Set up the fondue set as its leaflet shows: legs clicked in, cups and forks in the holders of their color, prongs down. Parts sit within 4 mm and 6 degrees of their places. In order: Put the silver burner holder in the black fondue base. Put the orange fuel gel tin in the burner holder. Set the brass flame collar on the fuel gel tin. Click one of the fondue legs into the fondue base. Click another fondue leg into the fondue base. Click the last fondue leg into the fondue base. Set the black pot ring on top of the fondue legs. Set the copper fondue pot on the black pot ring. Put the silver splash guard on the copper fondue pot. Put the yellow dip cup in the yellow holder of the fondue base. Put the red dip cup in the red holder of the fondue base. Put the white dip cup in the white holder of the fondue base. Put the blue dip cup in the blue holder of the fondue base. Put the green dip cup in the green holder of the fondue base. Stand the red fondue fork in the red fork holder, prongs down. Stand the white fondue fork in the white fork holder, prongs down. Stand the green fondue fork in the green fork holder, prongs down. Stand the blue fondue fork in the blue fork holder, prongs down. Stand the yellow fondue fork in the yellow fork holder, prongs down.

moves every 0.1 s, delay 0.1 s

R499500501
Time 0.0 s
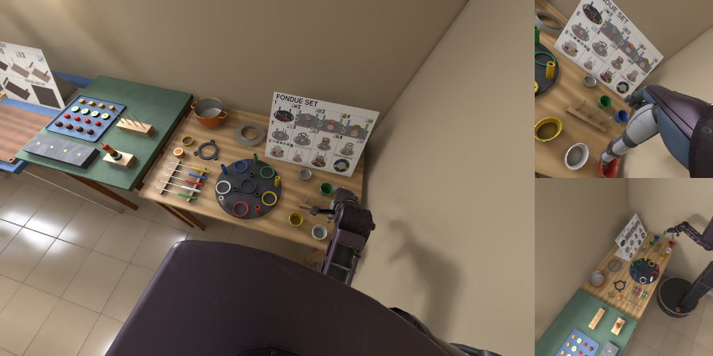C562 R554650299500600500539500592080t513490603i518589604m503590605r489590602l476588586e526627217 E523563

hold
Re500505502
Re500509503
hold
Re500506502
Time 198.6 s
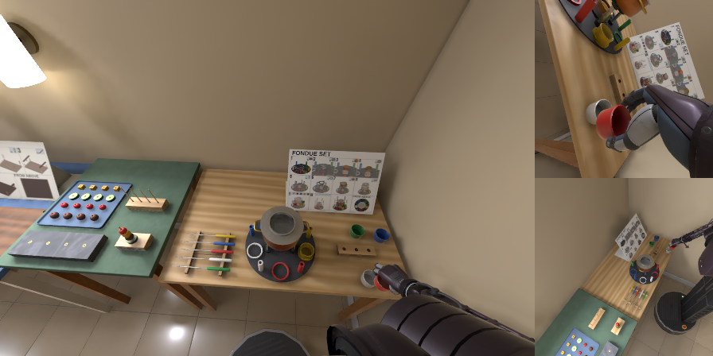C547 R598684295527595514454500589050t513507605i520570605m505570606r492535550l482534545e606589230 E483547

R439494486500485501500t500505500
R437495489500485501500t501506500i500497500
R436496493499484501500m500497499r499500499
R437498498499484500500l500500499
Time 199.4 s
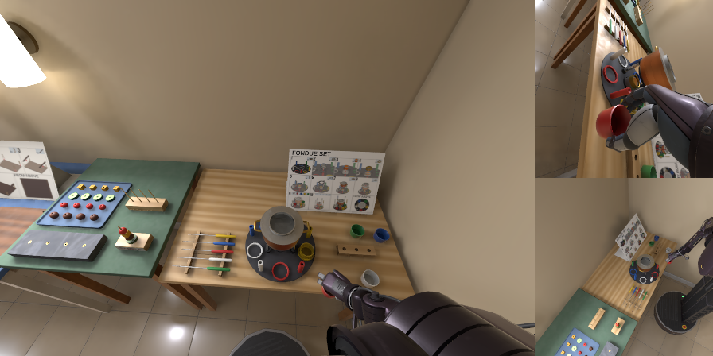C547 R550681291519596522423500564050t513507605i520570605m505569605r491534551l482534546e605594242 E483547

R439503519500485501500
R441506522499485501500t499507500i500497500
R444510525499485501500r500501499
R452514528499486501500l500500499
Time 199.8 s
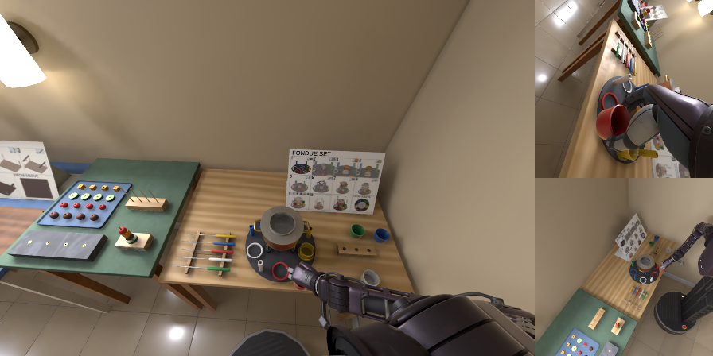C547 R528683299514596525412500548050t513507605i520570605m505569605r491535551l482534546e597605255 E483547

R463518528500487501500
R476518525500490500500t500507500m501496500
R488516519500493500500l501501499
R495510512i499496500r500500499
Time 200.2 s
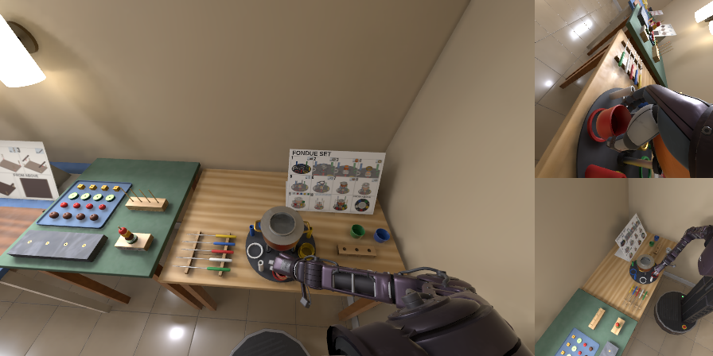C547 R515689308510596527406500534050t512507605i520570605m505570605r491535550l482534545e586612268 E483547

R499505505t501507500
hold
R499500499500499500500
hold
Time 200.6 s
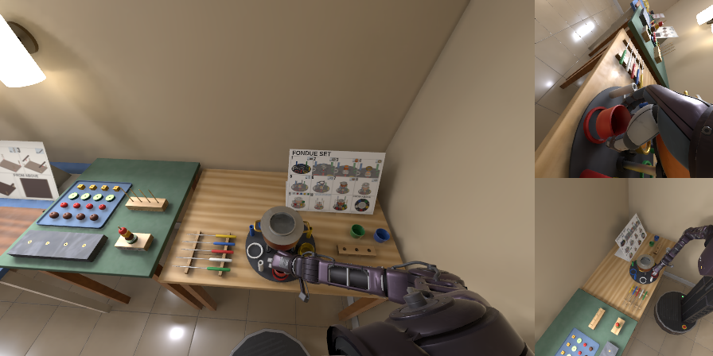C547 R514692311509596527405500531050t513507605i520569605m506569606r491535549l482535544e583613271 E483547

hold
R499507500499500501500
R499514500
R498516500499500501500
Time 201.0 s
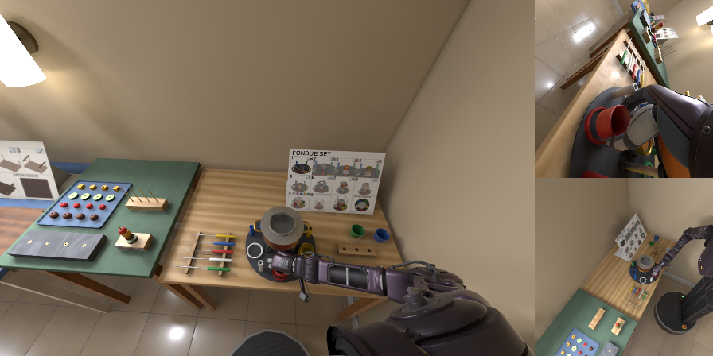C547 R514692311508596526405500531050t513507605i520569605m506569606r491535549l482535544e583613271 E483547

R499512499
R499506499
hold
hold
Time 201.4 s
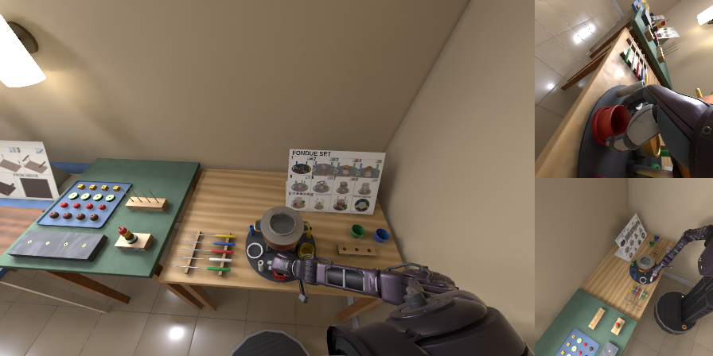C547 R514697311507596526405499531050t513507605i520569605m506569606r491535549l482535544e581615271 E483547

Rt500505500i500498500m500498500
Rt500502500i500499500m500499500
Rt500499500i500501500m500501500
Rt500497500i500503500m500503500
Rt500495500i500505500m500505500
R499500500t500489500i500512500m500513500r500500502l500500501
Rt500493500i500510500m500510500r500500503l500500503
Rr500499505
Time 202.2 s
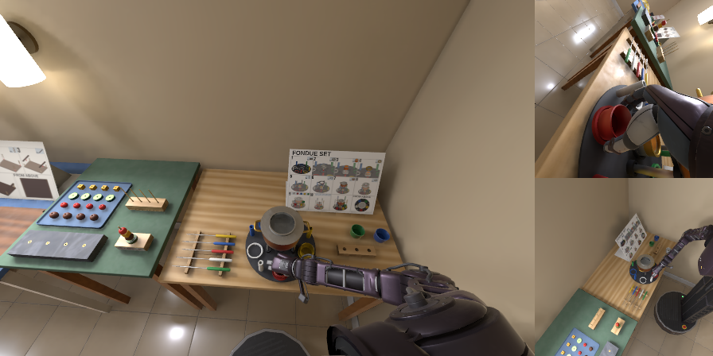C547 R514697311507596526405499531067t513498605i520578606m506578606r491535550l482535545e581615271 E483547

R499498500
R499491500r500499503l500500501
R500482498l500500501
R502475491501502499500
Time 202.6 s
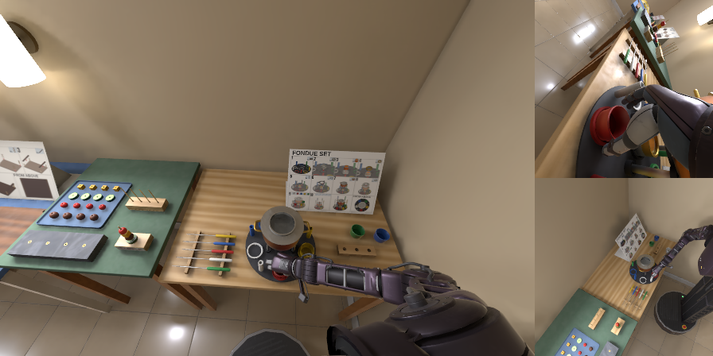C547 R514695311507596526405499531072t513497605i520582606m506582606r492534554l482534547e581614271 E483547

R507472483502503499500
R519472480504504498500r500500501l500499501
R532473481505504498500
R545480486505504498500
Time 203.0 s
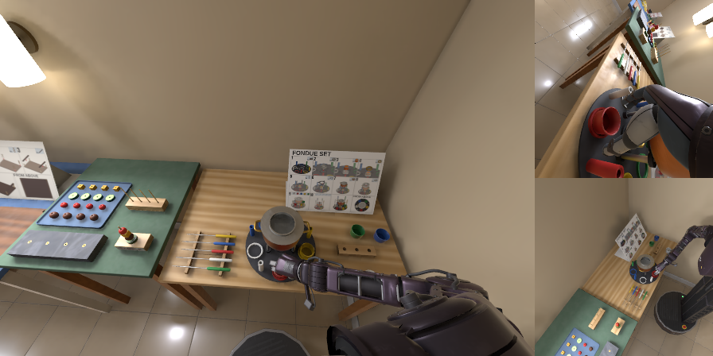C547 R519685305510595528406500534072t513497605i520582606m506582606r492534555l482534548e589610266 E483547

R552487492505504498500e532468480
R557493497505505498500l501500501e528468481
R557496499505505497500
R558499500505505497500
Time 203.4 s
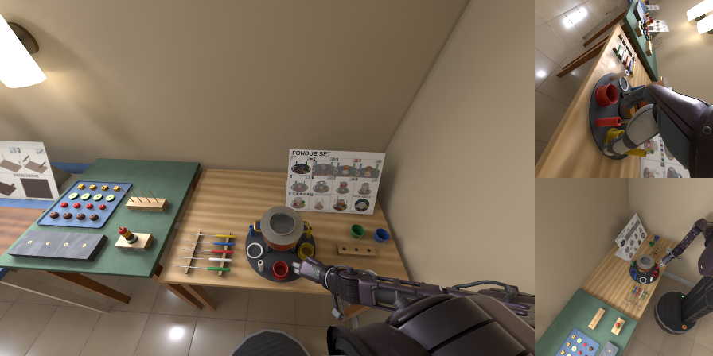C547 R536680302513593533408499539072t513497605i520582606m506582606r492534556l482533549e601599258 E483547

R557500500505505497500l500499501
R557502500505505497500
R557503500505505497500
R557504500505505497500
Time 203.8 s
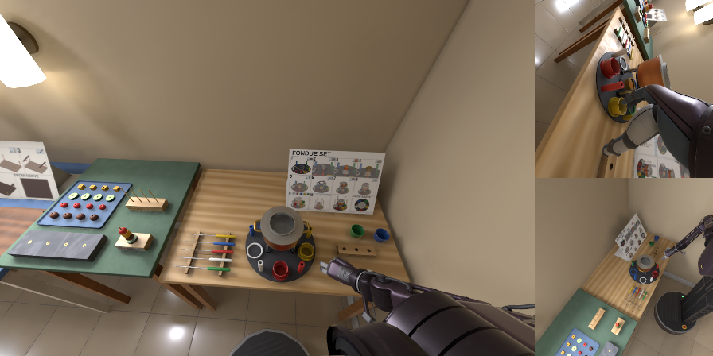C547 R562680302519590539411500546072t513497605i520582606m506582606r492534556l482533550e607591247 E483547

R557505500505505496500
R556508501505505496500
R553510501505505496500
R545514500504504497500
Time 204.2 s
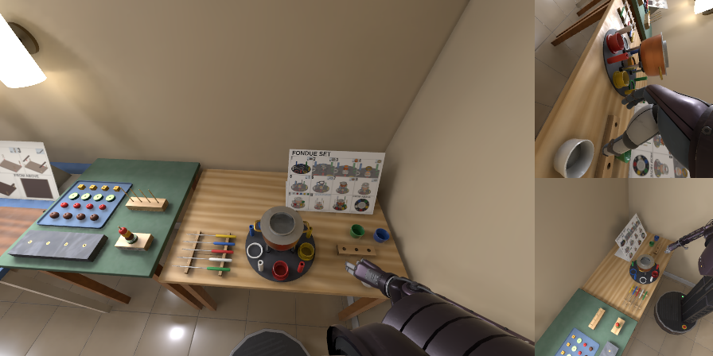C547 R581682303524587542414500550072t513497605i520582606m506582606r492534556l482533550e605592233 E483547

R535517500503504497500
R521518501503503498500
R510515501
R502509501501501499500
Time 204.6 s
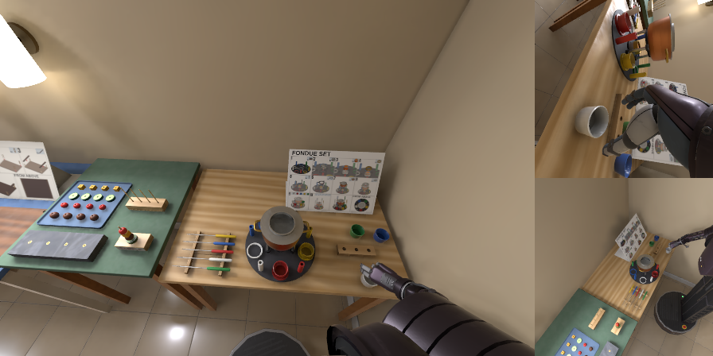C547 R597688302529584545416500555072t513497605i520582606m506582606r492534556l482533550e598601227 E483547

hold
hold
hold
R499500500
R499502500
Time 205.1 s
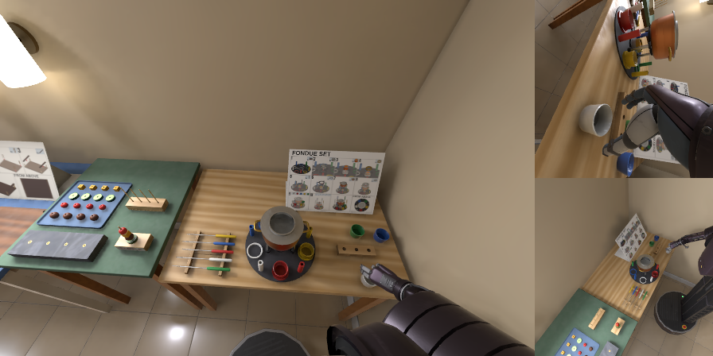C547 R597690302530584545417500555072t513497605i520582606m506582606r492534556l482533550e596603227 E483547

R498513501
R498523502
R497526501
R498520501
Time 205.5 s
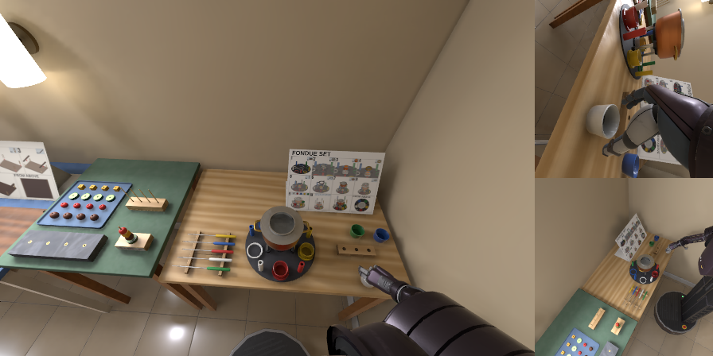C547 R597696303530584546417500555072t513497605i520582606m506582606r492534556l482533550e593607229 E483547

R498511500
hold
hold
hold
Rt500505500i500495500m500495500
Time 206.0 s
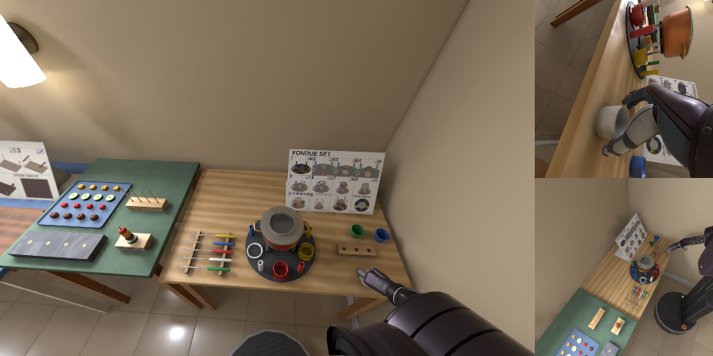C547 R597700303530584546417500555072t513497605i520582606m506582606r492534556l482533550e589612231 E483547

Rt500511500i500489500m500489500
Ri500489500m500489500
Rt500502500i500499500m500499500r500500499l500500499
Rt500508500i500497500m500497499r500500498l501500498
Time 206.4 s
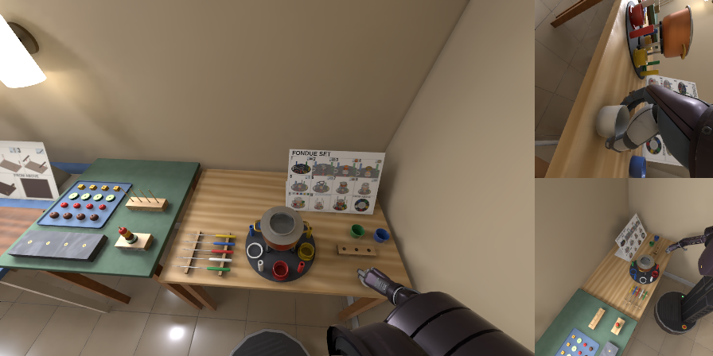C547 R597700303530584545417500555055t513506605i520573606m506573606r492534556l482533550e589612231 E483547

Rt500512499i499495500m500495499
R499497501r500500497l501500498
R497484501t500511499i500494500m500493499l501500498
R493469500i500493500m500492499r500500498
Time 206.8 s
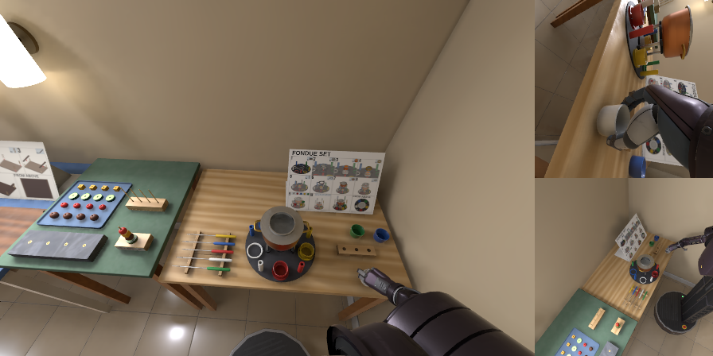C547 R597699303530584546417500555050t513509605i520572606m506572605r492534553l483533548e590612231 E483547

R481459498t500511499i500493499r500500498l500500498
R467457498499499501500r500500498l500500498
R454463497i499495499r500500498
R447471497t501510499i499496500m499495499r500500498l500500498
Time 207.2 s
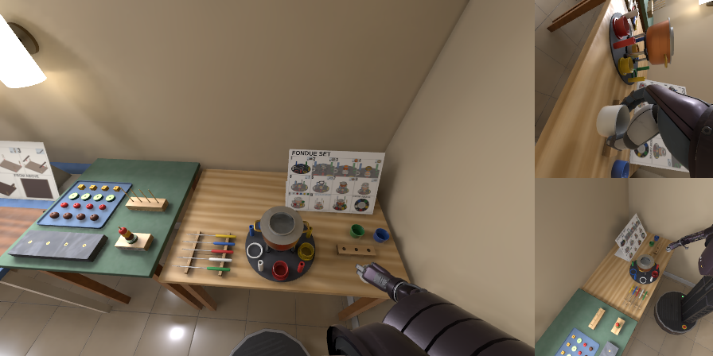C547 R589684302530584545416501555049t513508605i520570605m506571605r492534551l482533546e599599227 E483547

R443480497500500501500t501508499i499497500m499496499r500500498l500501498
R442485496t501507499i500498500r500501498
R441489496t500506500m500497500
R441491497499500500500t500505500l500501500
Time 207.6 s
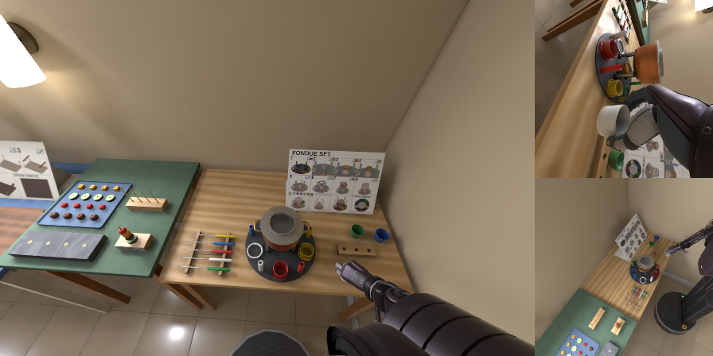C547 R570677301529585545416500555050t513508604i520571605m505571605r492534549l482533544e605592232 E483547

R440492499i500498500m500498500r500501501l500501501
R440494501499499501500e485526519
R440495503t499507500m500497500
R441495506499500501500i499497500m500496500
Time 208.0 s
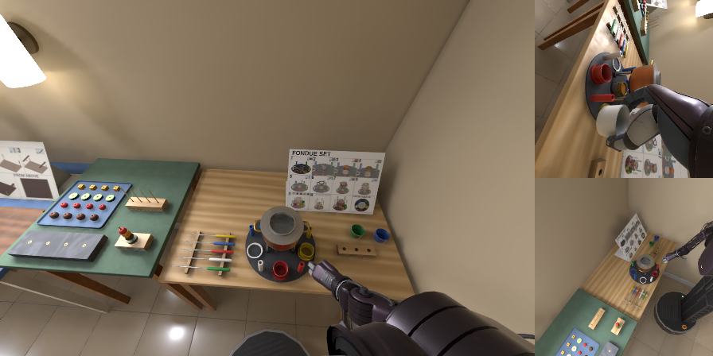C547 R545674300529585544416500555051t513508605i520571605m505572605r492535549l482534544e601600239 E483547

R441495509t499508499i499496500m500495499r500500499
R441496512t500509499
R441497515499499501500l500500499
R442498517t501508500
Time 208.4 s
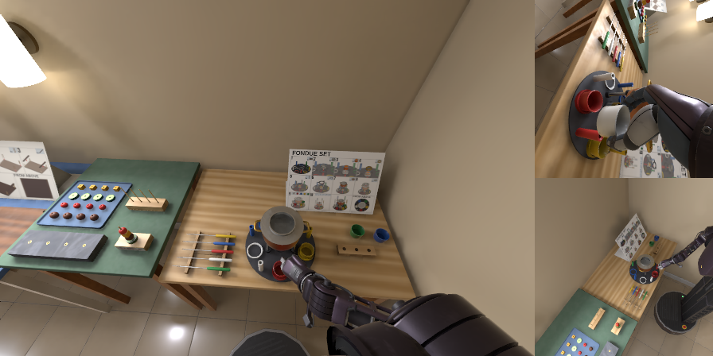C547 R525673303529585543417500555050t512508604i520571605m505571605r492535549l482535545e589614244 E483547

R444498520t500506500i500497500m500497500
R445500522t500505500i500498500l500500501
R445501525499500501500t500505500r500500501
R447504526t500507500
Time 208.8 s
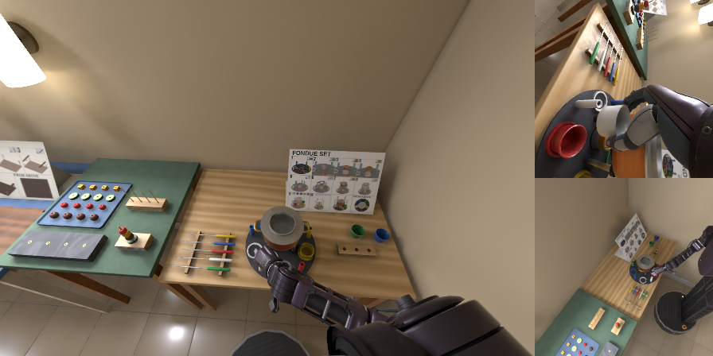C547 R501672312528586543416501554050t513508604i520571605m505571605r492535549l482534544e570626251 E483547

R452509529i500497500
R460516530t500509500m500496500
R475524529r500500499
R491531525499500501500i499496500m500495499l501500499
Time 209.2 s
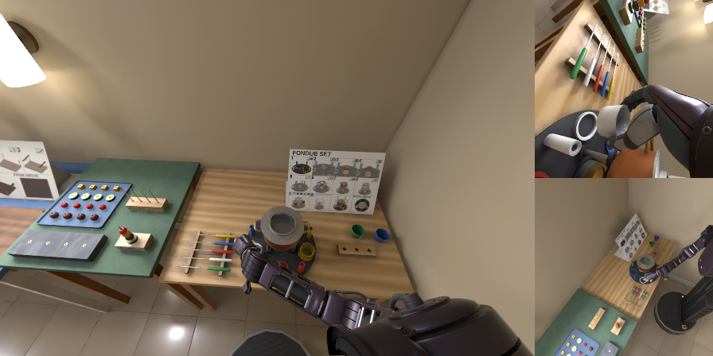C547 R485676322528586542416501555050t513508605i520571605m505572605r492535549l482535545e551631260 E483547

R507533520
R515531514t500509499r499501499l500500499
R517524509t500510499
R513516504t500511499i500495500m500495499r500501499l500501499
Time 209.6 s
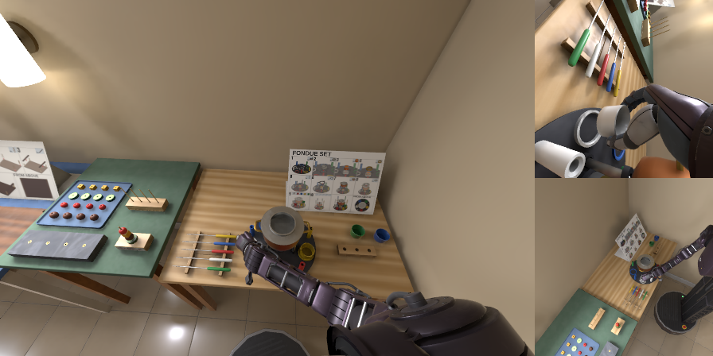C547 R485688330527587541416501555050t513508605i520571605m505571605r492535548l482535544e547630265 E483547

R507508502t500510499
Rt500509500i500496500r500500499
Rt500508500
Rt500507500m501496500l500499500
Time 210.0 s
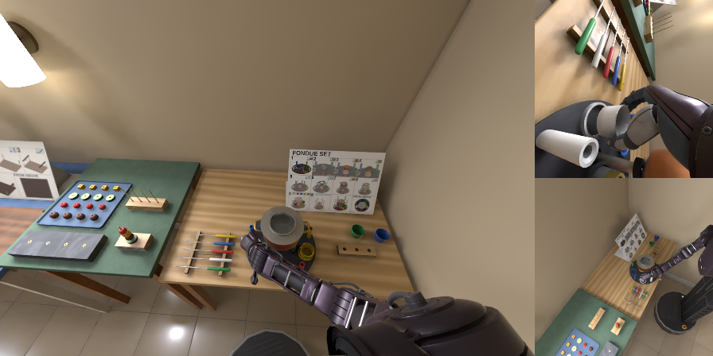C547 R489692332527587541416500555050t513508605i520570605m505571605r492536547l482535543e547630265 E483547

Rt500509499r500500501
R500503498t500512499i499495500m500494500
R500511497t500513499m500493499r500501500
R499515496501500499500t501511499r500500499
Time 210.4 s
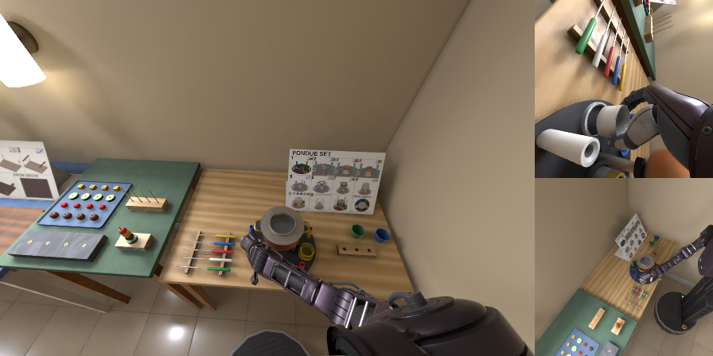C547 R489693332527587541416500555050t512509605i520570605m506571606r492536548l482535543e547630265 E483547

R498514497t501510499m500494499l500501500
R499508498t501509499i500496500m500495499
R499504500t500508499m500496499
Rt500507500i500497500r500500501l501500500
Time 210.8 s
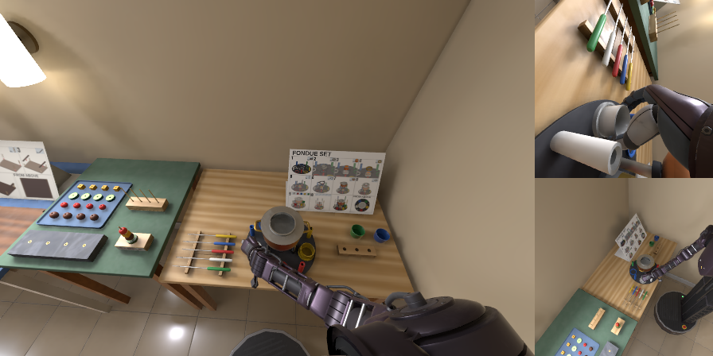C547 R489698331528587542416500555050t513508605i520570606m506571605r492536547l481535543e545631264 E483547

Rt500506500l501499501
Rt500506500i499498500m500497500r500499502
Rt500504500i500499500m500498500
Rt500502500m500499500r500500499
Rt500499500i500501500m500501500l500501499
Rt500497500i500503500m500503500
Rt500495500i500506500m500505500
Rt500489500i500510500m500510500r500498502l500499503
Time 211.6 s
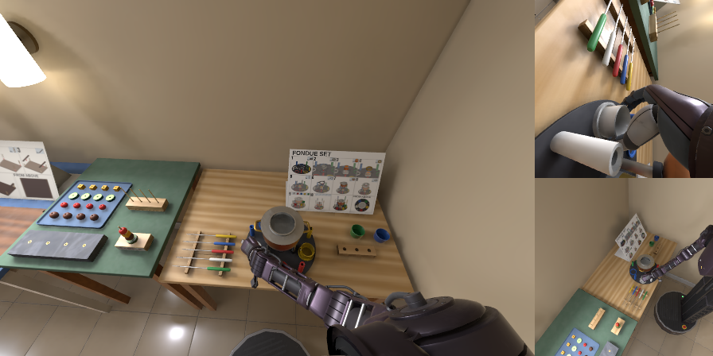C547 R489698331528587542416500555053t513506605i520572606m506572605r492536548l482535543e544631264 E483547

Rt500492500m500508500r500498506l500499503
Rr500499505l501498505
R500498499r500500503l500499503e504499503
R500490499r500500502l500500502
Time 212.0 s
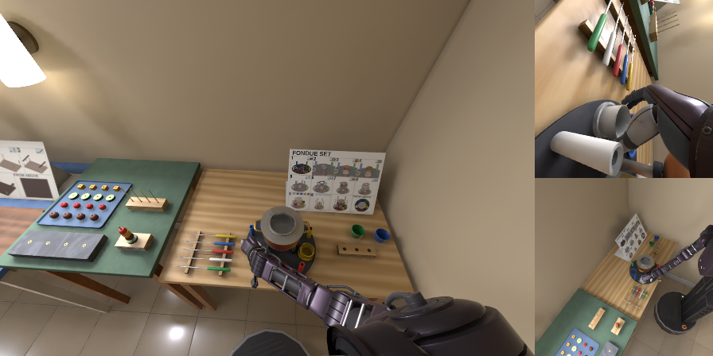C547 R489698331528587542416501555072t513497605i520581606m506581605r492534552l482534546e544631264 E483547

R501481497l500500501
R504473489500503500500r500500502l500500501
R510470478499506500500l501499502
R521472469498509501500l500500501
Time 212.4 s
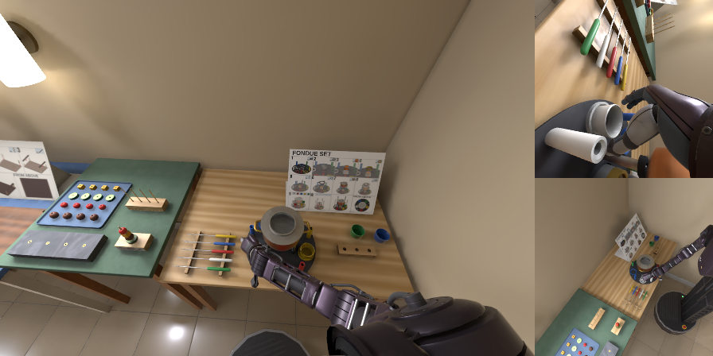C547 R489693330528587542416500555072t513497605i520581606m506582605r492534554l482533548e549630263 E483547

R531476463496511502500r500500501l500500501
R539482461495514502500
R544487462495515503500
R546491464495515503500
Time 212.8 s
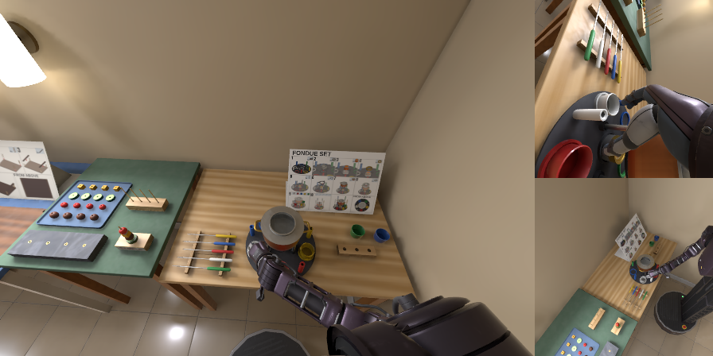C547 R500682316531589533425501566072t513497605i520581606m506582605r492534555l482533550e560630252 E483547

R548493466495515503500e536484467
R550494469495516504500
R552496472495516504500
R554497476495516505500
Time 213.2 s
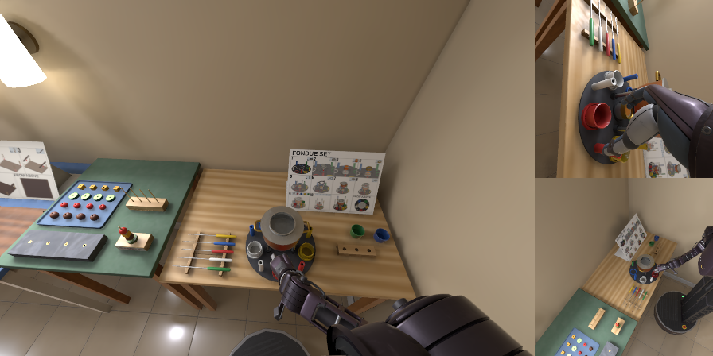C547 R518679303531593521440502580072t513497605i520581606m506582605r492534555l482533550e574624238 E483547

R555497480496515505500
R557497485497515505500
R558497490497515505500
R559498495497515505500
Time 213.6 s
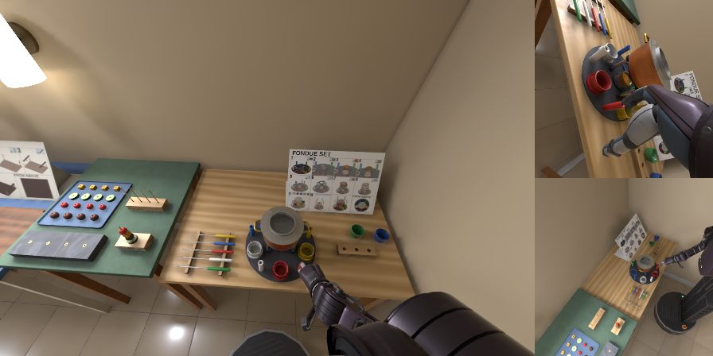C547 R539678294527596510457503590072t513497605i520581606m506582605r492534555l482533550e587613228 E483547

R559499499498515505500
R559500503498515505500e524469497
R559501506499515505500e522471501
R559501510499515505500e519474505
